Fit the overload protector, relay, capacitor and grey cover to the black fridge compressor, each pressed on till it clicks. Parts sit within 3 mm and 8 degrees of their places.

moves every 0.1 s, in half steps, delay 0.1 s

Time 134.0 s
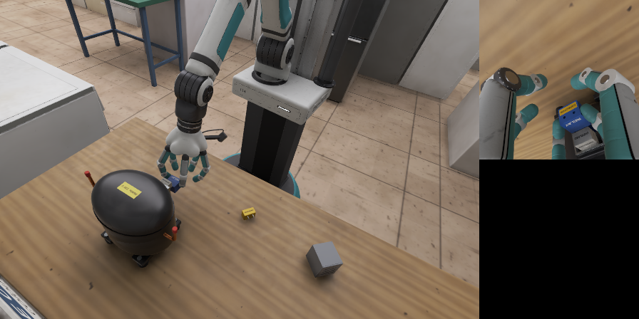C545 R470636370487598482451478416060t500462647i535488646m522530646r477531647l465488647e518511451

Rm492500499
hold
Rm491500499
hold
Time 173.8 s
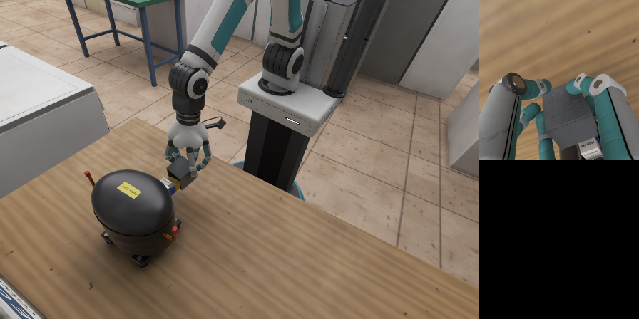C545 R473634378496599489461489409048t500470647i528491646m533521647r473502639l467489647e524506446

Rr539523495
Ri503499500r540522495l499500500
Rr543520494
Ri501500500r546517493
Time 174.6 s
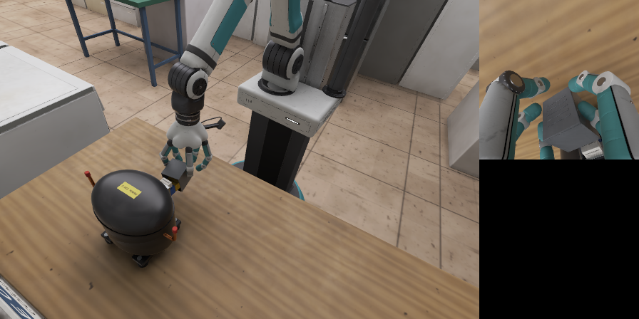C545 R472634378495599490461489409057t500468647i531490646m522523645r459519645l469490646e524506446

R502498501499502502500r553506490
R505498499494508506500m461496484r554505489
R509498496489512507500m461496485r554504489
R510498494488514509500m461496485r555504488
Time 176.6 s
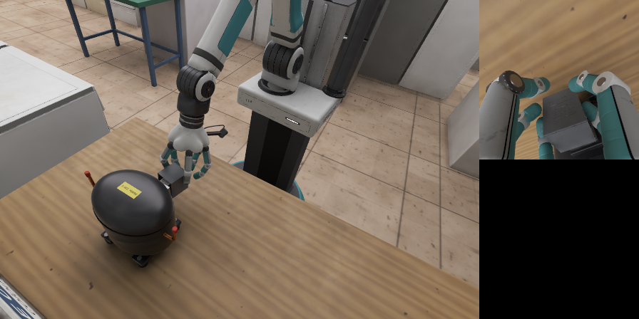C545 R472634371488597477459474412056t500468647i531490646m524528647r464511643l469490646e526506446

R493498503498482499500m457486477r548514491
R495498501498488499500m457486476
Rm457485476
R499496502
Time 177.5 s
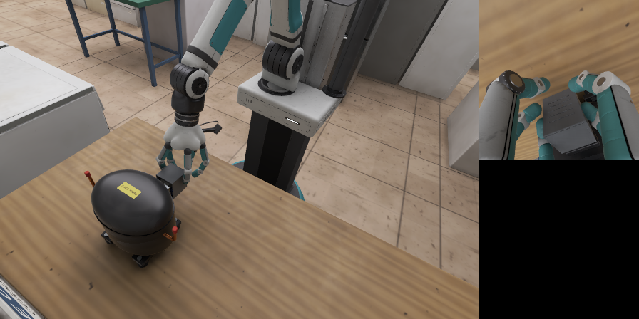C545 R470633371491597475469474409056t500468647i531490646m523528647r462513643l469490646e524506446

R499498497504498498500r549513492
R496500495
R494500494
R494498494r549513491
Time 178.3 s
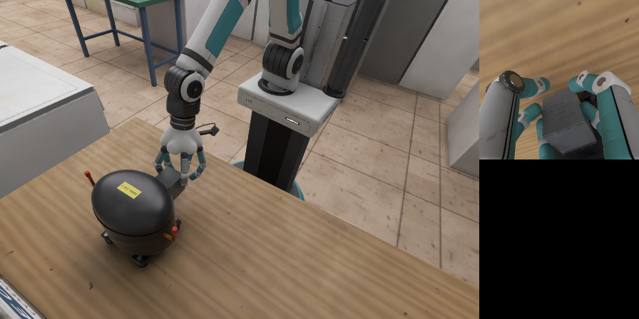C545 R469634368493597478469477408056t500468647i531490646m523527647r462513644l469490646e522508443

hold
hold
R498498496t500502500i497501500m483495495r530512501l502501500
R496498495t500504499i496501499m490495497r524511502l504502499
Rt500507498i491503497m489491496r524507500l509503497
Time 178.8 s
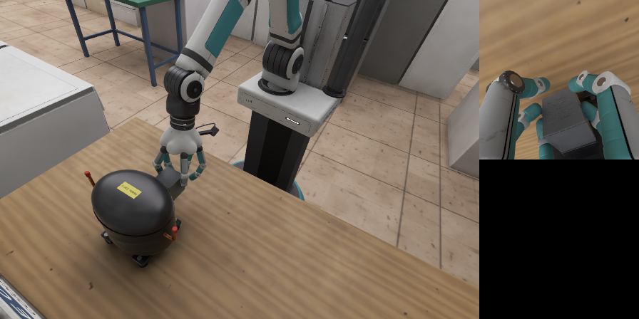C545 R469633368493597478469477408056t500468647i531490646m524528647r463512643l469490646e522508443

R496500495t500506498
R499500495t500506497i492503496m484489494r524504498l509503496
R499498495t500501499i498501499m485492496r521508500l502501499
Rt500502499i497501499m483490494r522506499l503501499
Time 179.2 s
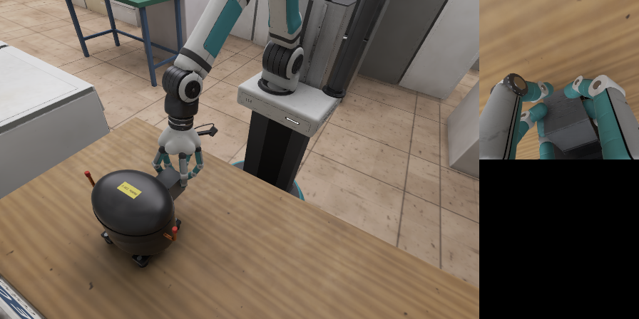C545 R468633368493597478469477408049t500476644i522493643m528525647r466509643l478493643e522508443

R500500496t500499501i501499501m485493496r520510501l499499501
R500500493t500501499i498500499m483491494r522507499l502500499
Rt500499500i502499500m484494495r520510500l498500500
Rt500501499i499501499m482491494r521508499l501501499
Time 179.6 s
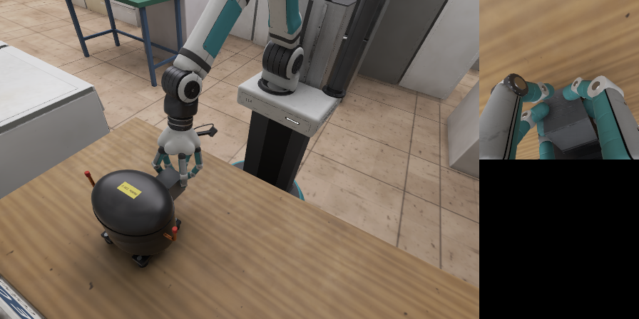C545 R468633367493597478469477408048t500476644i520493643m529524647r467508642l480493643e522508443

R500498493t500499501i502500501m484494496r519511501l498500501
Rt500501500i498501500m482492495r521508500l501501500
R498498492t500499501i501499501m484494497r519511502l498500501
R496498491t500501499i498500499m482492495r521509500l501502499
R495498488t500502499i498501499m482491495r522508500l502502499
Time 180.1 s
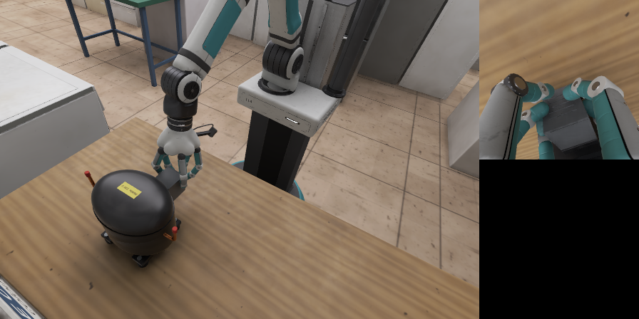C545 R468633367493597478469477408047t500476644i521493643m529523647r467507642l480492643e521508442

R495498485m481491494
R494498483
R493500480r521509500
R492500474
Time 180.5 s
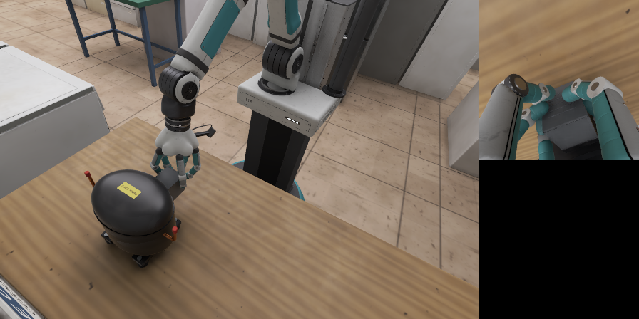C545 R467633366493597478468477408044t500478643i519494642m531520646r469504641l482490642e521509441

R491500472
R491498472m479497496r519512501
R493498473
hold
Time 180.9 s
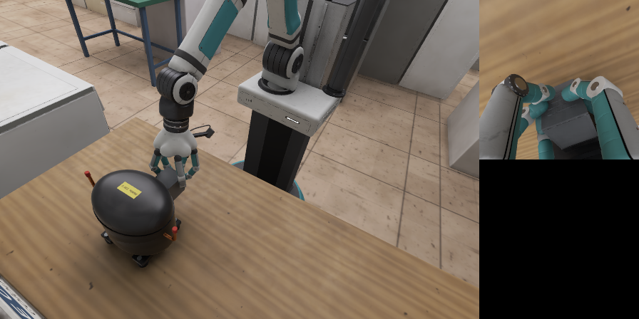C545 R466633365494598479468478408043t500478643i519493642m532517645r471502640l483486641e520509440

hold
R491500469
R487500462
hold
hold
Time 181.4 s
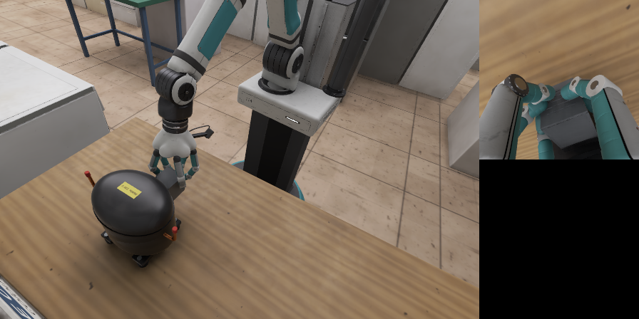C545 R466633365494598479468478408042t500478643i519490642m533514644r471502640l484484641e519510439

hold
hold
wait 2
R495498476i498504499m482498497r514510502l499507501
R500498484t500493502i505502501m485502498r511514503l494505502
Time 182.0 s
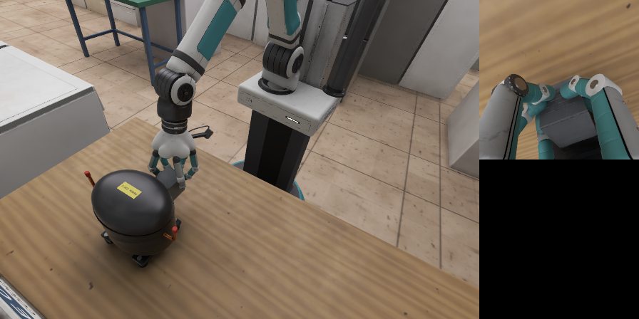C545 R465633365494598479468478408042t500478643i520489643m533514644r471502640l485483641e519510439

R505500491t500474505i524495505m496517503r501528507l476498506
R509498496t500457504i543489505m508533504r489545508l457492507
R511498504t500461501i541489502m514537502r487547505l454490504
R512500512m511530499r489542499l464497499
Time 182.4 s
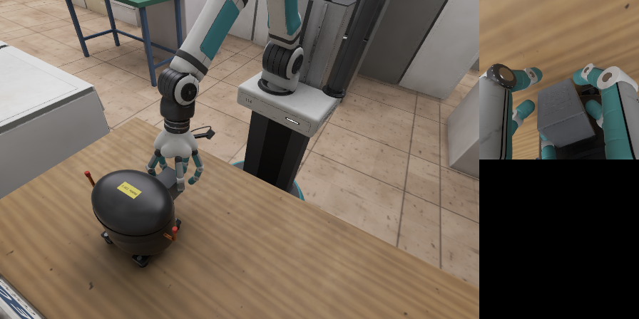C545 R466633364493597478469477408088t500445648i549483648m535536648r459529647l456479648e520509441

R511500513m504516498r494531496l483501498
R507498511m500506499r498522496l494503499
R503496511r502514497l500501500
R501496510r506511498
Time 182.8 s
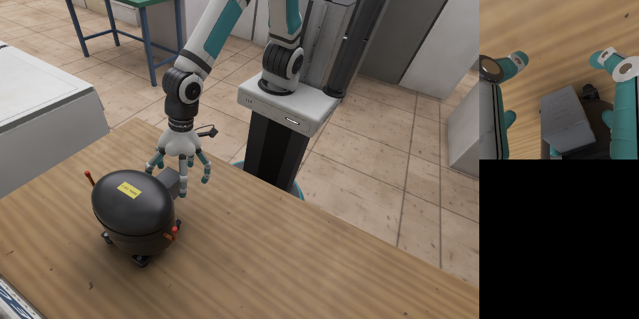C545 R468634367493597478469477408132t500430647i567479647m542557647r449562644l432478646e522508442

R502496508r509508499
R502496508r510504500
R502498508r510500501
R502498508r510497502
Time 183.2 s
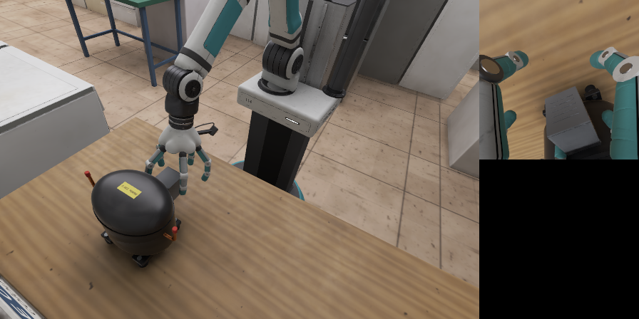C545 R468634369493597478469477408134t500430647i567479646m542557647r454569643l433478646e522508444

R502498508r511494503
R504498509r511492503
R504498509r511491503
R504498509r511491502
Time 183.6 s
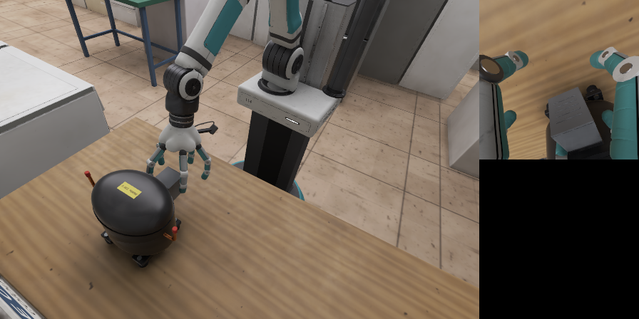C545 R468633370493597478469476408129t500430647i567479646m542557647r459564646l433478646e523507445

R504500509r509492502
R506500510r508491501
R503500511r508491501
R503500511r506492501
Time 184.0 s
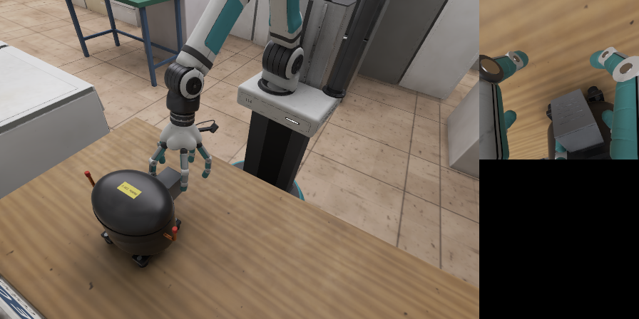C545 R468633372492597478469476408126t500430647i567479646m542557647r461559647l433478646e523507445

R503500511r504493501
R503498511
R501498510r502497500
R502498508r500499500
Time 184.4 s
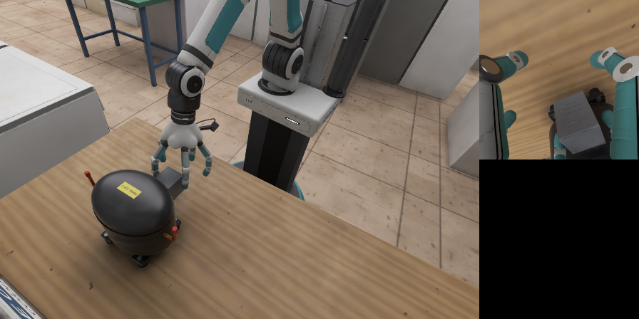C545 R469633373493597478469476408121t500430647i567479646m542557647r464553648l433478646e523506446

R502498508r499500499
R504498509r498501499
R504498509r496503499
R506498513r496504500
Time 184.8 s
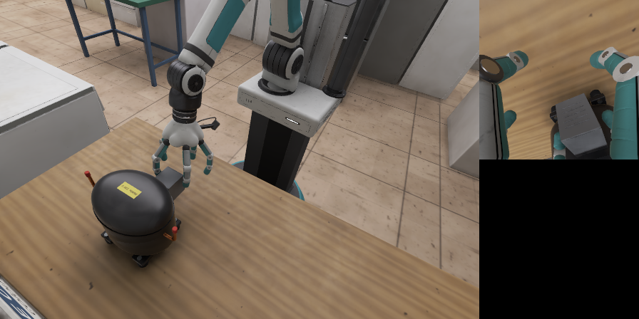C545 R469633375493597478470477408122t500430647i567479646m542557647r463553647l433478646e524506447

R515488530498500503500
R526476546493502508500r498502500
R530456551483502520500
R527444544477502531500
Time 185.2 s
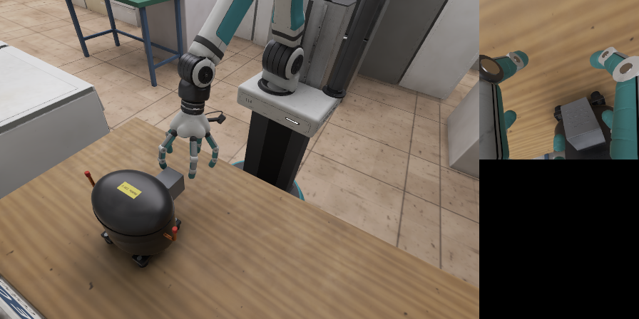C545 R473630382488596474470471409125t500430647i567479646m542557647r459557647l433478646e529503454

R522448534480502530500
R515462523484502523500
R505480512491502511500
hold
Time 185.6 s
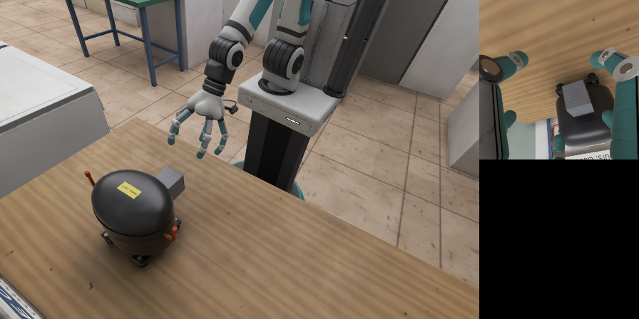C545 R477620388469587461476453415125t500430647i567479646m542557647r459557647l433478646e545500472

R497500501500500500500
hold
hold
hold
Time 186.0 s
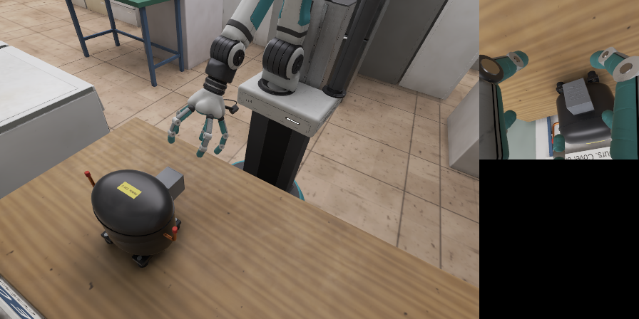C545 R477620388469586461476453415125t500430647i567479646m542557647r459557647l433478646e546501473

hold
hold
hold
hold
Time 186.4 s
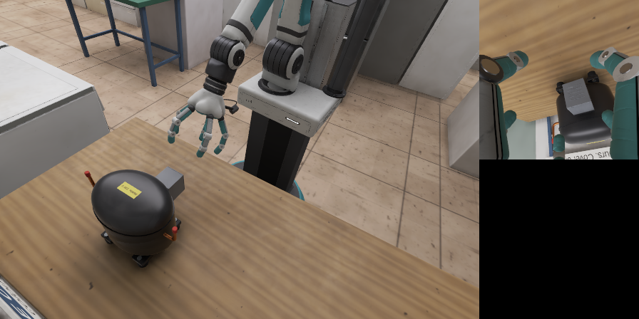C545 R477620388469587461476453415125t500430647i567479646m542557647r459557647l433478646e546501473

hold
hold
hold
hold
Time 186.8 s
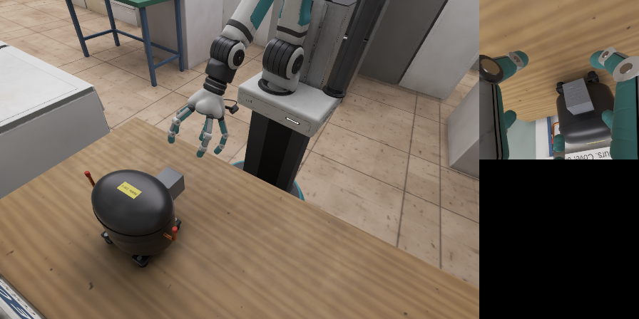C545 R477620388469587461476453415125t500430647i567479646m542557647r459557647l433478646e546501473

done
